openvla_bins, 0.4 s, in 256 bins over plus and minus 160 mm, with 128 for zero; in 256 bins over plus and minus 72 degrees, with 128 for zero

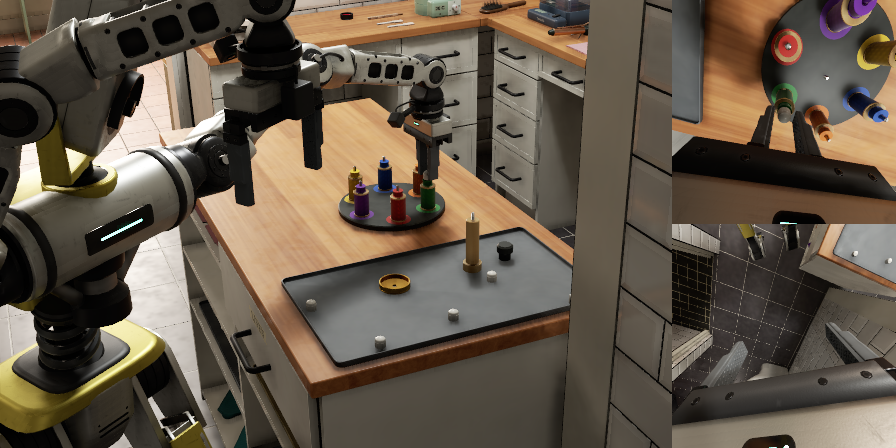R -63 -55 1085, 5 90 43, 60 -37 71, 110. L 187 -108 1942, 6 90 43, -45 -36 82, 27. Base. Camera 848, -5 -90 -43

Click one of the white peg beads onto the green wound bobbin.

128 128 128 128 128 128 255 127 117 122 128 128 128 62 128 128 128
